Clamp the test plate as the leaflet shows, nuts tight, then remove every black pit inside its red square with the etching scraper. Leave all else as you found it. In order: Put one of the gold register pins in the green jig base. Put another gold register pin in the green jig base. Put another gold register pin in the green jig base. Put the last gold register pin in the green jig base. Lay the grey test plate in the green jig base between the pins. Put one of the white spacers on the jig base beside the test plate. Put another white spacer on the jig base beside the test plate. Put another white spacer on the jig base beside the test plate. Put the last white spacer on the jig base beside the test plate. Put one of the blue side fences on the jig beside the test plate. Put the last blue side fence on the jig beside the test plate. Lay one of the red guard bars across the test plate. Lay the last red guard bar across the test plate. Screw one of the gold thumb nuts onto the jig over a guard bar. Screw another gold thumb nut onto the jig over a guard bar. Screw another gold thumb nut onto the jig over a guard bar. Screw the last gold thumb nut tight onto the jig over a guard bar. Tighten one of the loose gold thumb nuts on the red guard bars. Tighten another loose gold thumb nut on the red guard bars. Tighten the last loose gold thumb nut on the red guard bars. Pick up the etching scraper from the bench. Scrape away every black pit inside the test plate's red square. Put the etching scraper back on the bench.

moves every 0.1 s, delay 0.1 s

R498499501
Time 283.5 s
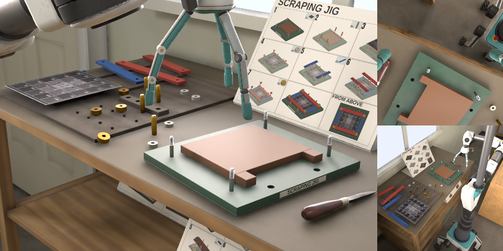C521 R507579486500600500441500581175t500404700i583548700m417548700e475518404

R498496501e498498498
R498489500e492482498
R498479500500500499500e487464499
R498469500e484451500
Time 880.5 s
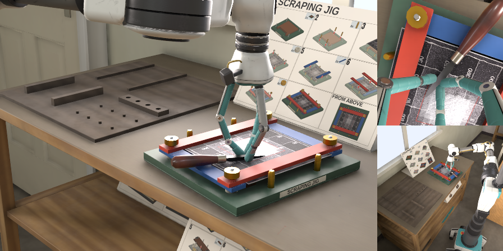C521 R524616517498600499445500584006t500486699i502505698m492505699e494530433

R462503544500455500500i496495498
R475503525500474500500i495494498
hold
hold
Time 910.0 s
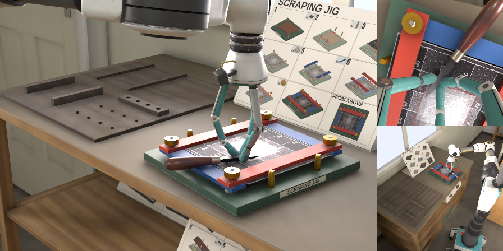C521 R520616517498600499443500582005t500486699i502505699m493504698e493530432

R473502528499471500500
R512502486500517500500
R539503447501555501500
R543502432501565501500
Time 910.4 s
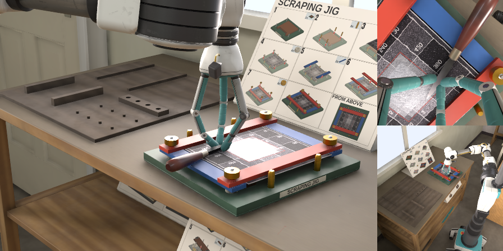C521 R518616520498600498437500578005t500488699i502506699m493505699e494531434

R522502463500533500500
R496502509500491500500
R471502546499456500500
R457502559499443500500
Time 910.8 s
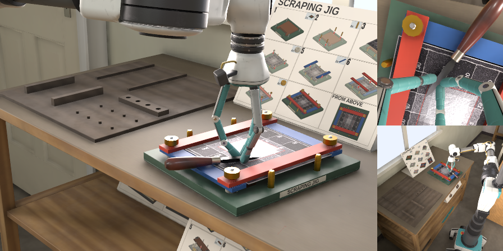C521 R522616516497600499448500586005t500487699i502505699m493505698e493529431

R461502544499455500500
R474502525500473500500
hold
hold
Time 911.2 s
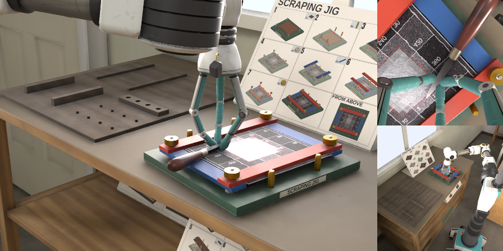C521 R513616526499600497419501559005t500486699i502504699m493504698e496534439

hold
hold
R515502482500520501500
R532503462500539501500
R542503440500557500500
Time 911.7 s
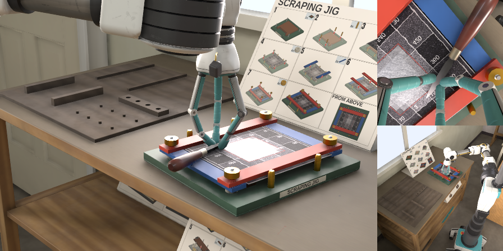C521 R514616525498600498424500565005t500487699i502505699m493505698e495532436

R536503437500556500500
R512502474500522500500
R486502521500479500500
R459502556499443500500e516526536
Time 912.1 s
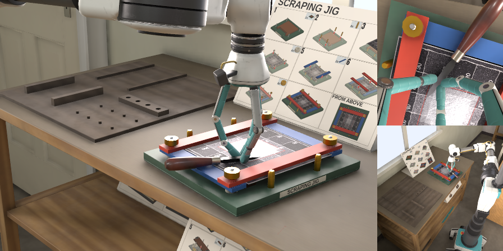C521 R524616510497600499462500592005t500487699i502505699m492505699e492527429

R447502562499435500500
R474502528500470500500
R512502486500517500500
R539503447500555500500
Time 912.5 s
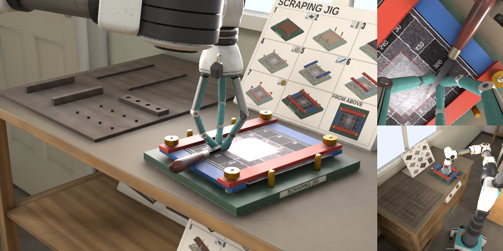C521 R513616525499600497420500561005t500487699i502505699m493505698e495532437

R542503432500564501500
R519502467500529500500
R491502516500483500500
R461502554500445500500
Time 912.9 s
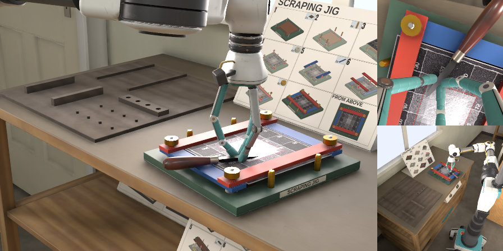C521 R524616510497600499460500592005t500487699i502506699m492505699e492527429

R448502562499436500500
R473502528500471500500
R511502486500517500500
R539502447501555501500
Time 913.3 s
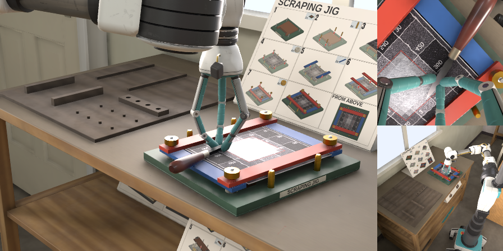C521 R513616525499600497420501561005t500487699i502505699m493505698e495533436

R543502432500565501500
R522502463500533500500
R496502509500491500500
R470502547500456500500
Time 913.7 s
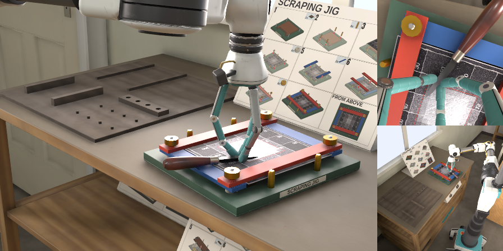C521 R524616510497600499462500593005t500488699i502506699m492505699e491526428

R456502559499443500500e516528538
R461502545499455500500
R475502525500473500500
hold
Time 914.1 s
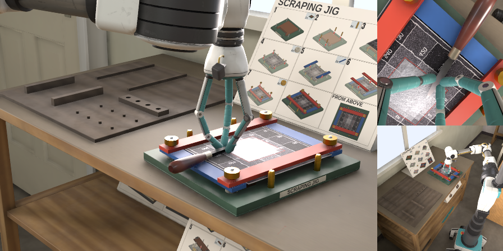C521 R513616525498600497421501561005t500486699i502504699m493504698e495534438

hold
hold
hold
R500502500500503500500
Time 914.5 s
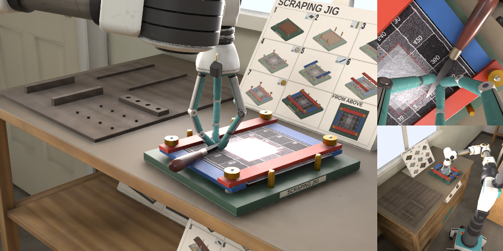C521 R512616526499600498418500557005t500486699i502504699m493504698e496534438

R504502499500506500500
R508501496500510500500
R511501493500514501500
R513501490500517501500
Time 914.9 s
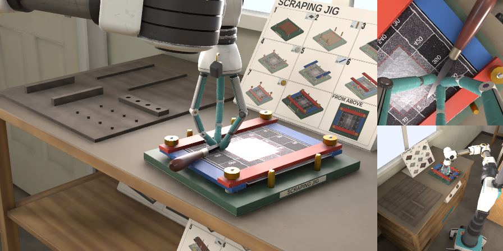C521 R514616526498600498423500564005t500487699i503505699m493505698e495533438

R513500488500519500500
R512500489500518500500
R509500490500515500500
R506500493
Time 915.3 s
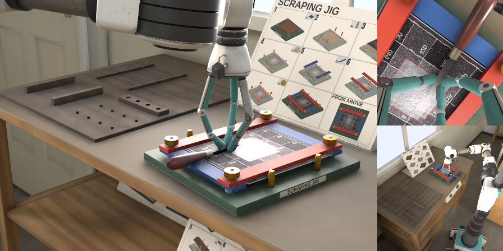C521 R518616523497600498437500578005t500487699i503505699m493505698e495532436

R502500496500505500500
hold
hold
hold
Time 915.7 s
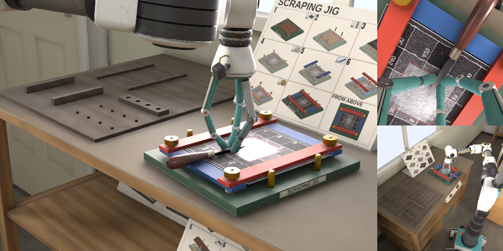C521 R519616522497600499440499580005t500487699i503505699m493505698e494532435

R499499499t500506498i495494497m504497498
Rt500498499i504499499m496501499
Rt500482501i522509501m481510501
R498497499t500472501i533515501m472515502
R494488496t500475501i528515501m476514502
R489479492500500499500t500486499m484509500
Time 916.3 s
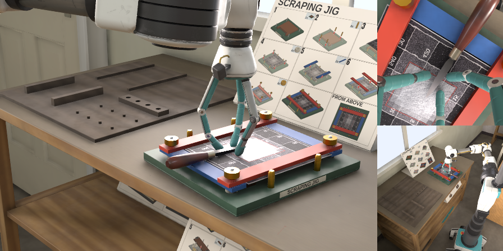C521 R519616522497600499440500580054t500464700i528516700m472516700e494531435

R479477483t500496499m494503499
R468482475501500498500m499501500
R461489469
R459493467501500499500
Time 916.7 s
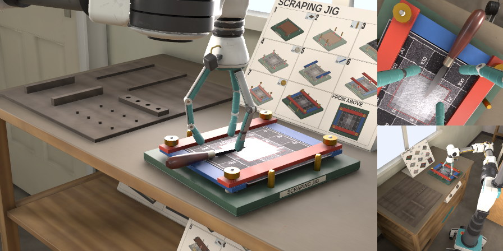C521 R513610516499600499440500580073t500457699i537521700m462522700e491525427

R463494471501500499500
R469496476
R480497485
R489498492
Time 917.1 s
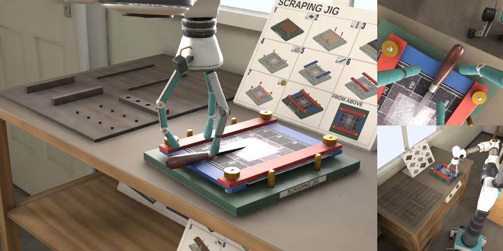C521 R502608507501600500440500580073t500457699i537521700m463522700e485517418

hold
hold
hold
R500507501500502500500
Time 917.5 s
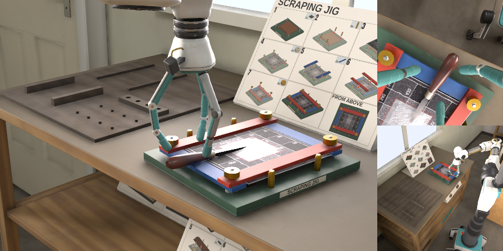C521 R500608506500600500440500580073t500457699i537521700m463522700e484517417

R500514502500503500500
R500519501
R499517501500502500500
R498511500
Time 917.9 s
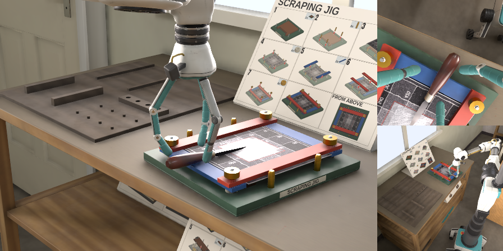C521 R501613506500600500442500582073t500457699i537521700m463522700e485518418

R498505500
hold
hold
hold
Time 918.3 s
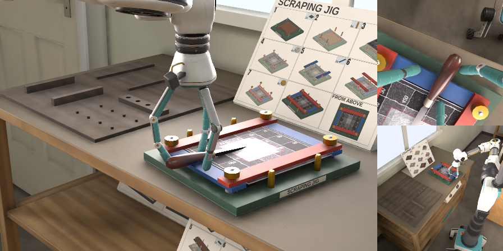C521 R501615506500600500443500582073t500457699i537521700m463522700e486518419

Rt500512501i498499500m505497500
Rt500512502
Rt500518499
Rt500519498
Rt500519497
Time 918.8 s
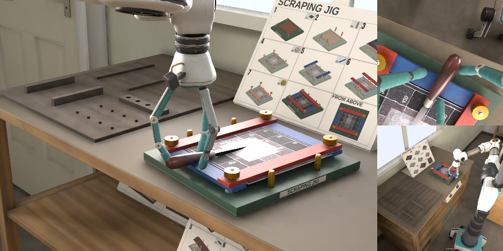C521 R501615506500600500443500582056t500474699i535520700m467519700e486518419

Rt500517498
Rt500517497
Rt500517496
Rt500520493i499495499m499497499
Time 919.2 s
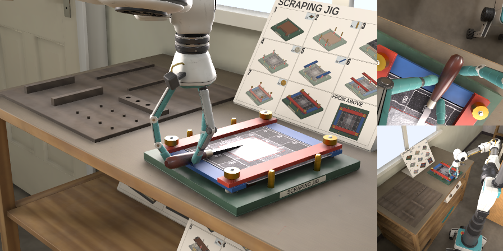C521 R501615506500600500443500582046t500493698i535524700m468522700e486518419

Rt500522491i499490498m499492498
Rt500523489i498485498m498487498
Rt500523489i497479498m498482498
Rt500523488i494476497m499480498
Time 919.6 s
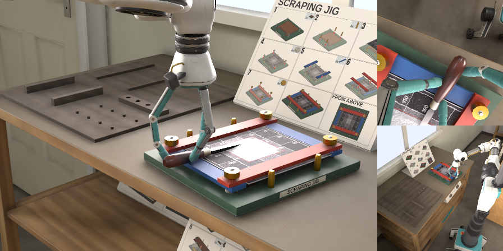C521 R501615506500600500443500582045t500498696i536526699m467525699e486518419

hold
R499491500
R499476500e496499494
R508467505
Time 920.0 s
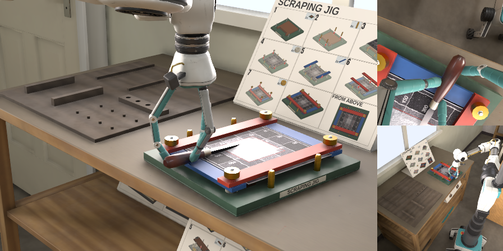C521 R501614506500600500443500582044t500497696i536523699m467523699e485518418

R524466514500501500500
R539478522499502500500
R547493527
R542508523499502500500
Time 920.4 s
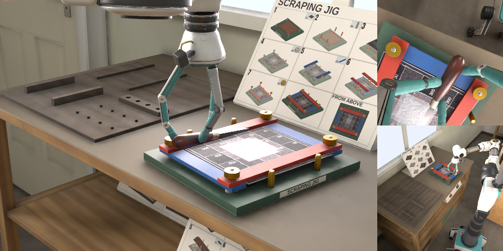C521 R509605511500600500444500583044t500497696i536523699m467523699e489522423

R528518515
R514519507
hold
hold
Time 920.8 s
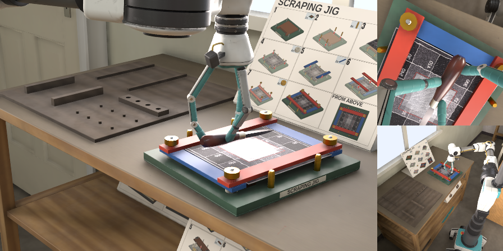C521 R518610516499600499445500584044t500497696i536523699m467523699e492527429

hold
hold
R499499500
hold
R499503500
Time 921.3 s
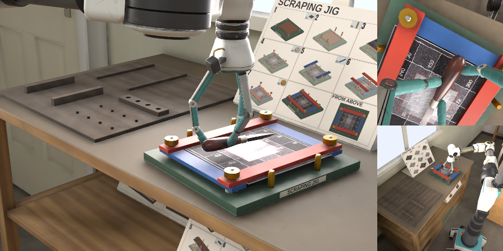C521 R519611516500600499445500584044t500497696i536523699m467523699e492527429

R498506500
R498509500
R498510500
hold
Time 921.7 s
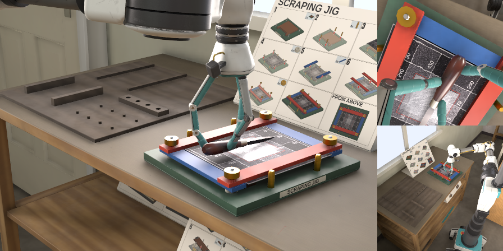C521 R519614516500600499445501583044t500497696i536523699m467523699e492528429

hold
Rt500517495i497494500m500494502
Ri496492500m500490503
Ri494488499m500487503
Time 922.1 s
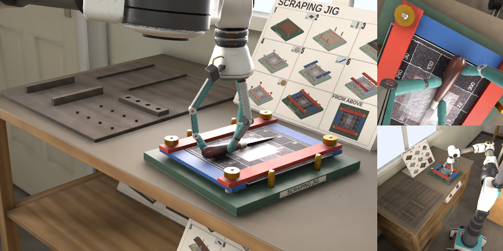C521 R519614516501600500445500584045t500498697i537525700m467524700e492527429

R498502500i492483498m500481502
Rt500486501i498483498m500487501
Rt500487500i501481497m501487499
R499502499t500489499i503484496m501491496
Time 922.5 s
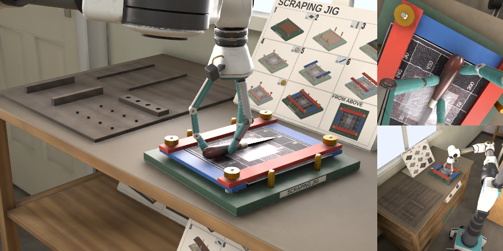C521 R518615516500600500445500583048t500483699i536512699m467515702e492528429

R499499500500501500500t500489498i506499498m499505496
Rt500487499i506514500m499515495
Rt500483500i505523502m499518498
R499498500500500500500t500482501i499513502m498505501
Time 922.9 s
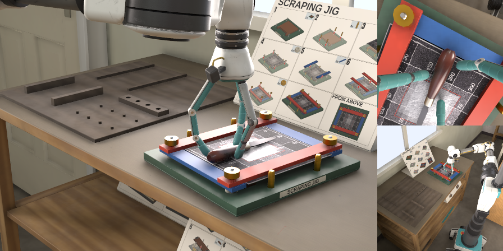C521 R519615516500600500446500584069t500467698i542522698m467528697e492528429

Rt500491502i497501502m497495503
Rt500498501i496495501
Rm499496501
Rt500502500m499498500
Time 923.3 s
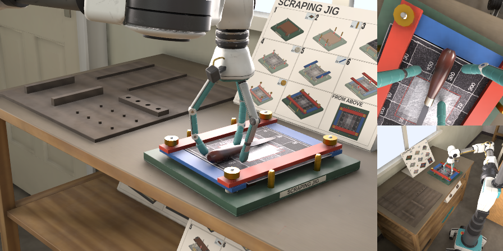C521 R519615516500600500445500584073t500459699i539523700m464522700e492528429

hold
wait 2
R501489502500499500500t500505500i495497500m505497500
R506481506500498500500t500511500i490494500m510494500
R514480513500496501500t500512500i490494500m510494500
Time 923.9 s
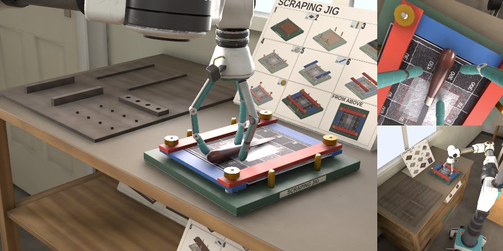C521 R519613517500600500445500583061t500465699i534520700m468519700e492528430

R522487519499494501500t500505500i489494500m509494500
R527495524499492501500t500503500i495497500m504497500
R529499525498491501500t500502500i495497500m503498500
R527500523499492501500t500507499i493495498m508496498
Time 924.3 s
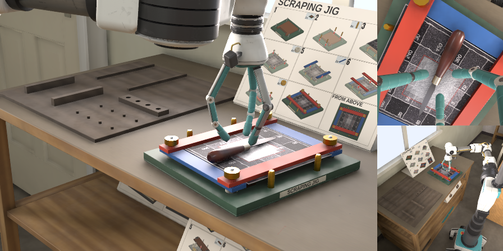C521 R527610523498600499438500579042t500473699i525514700m476513699e496533438

R522499519499493501500t500501500i498499500m501500500e508511528
R514499512
hold
hold
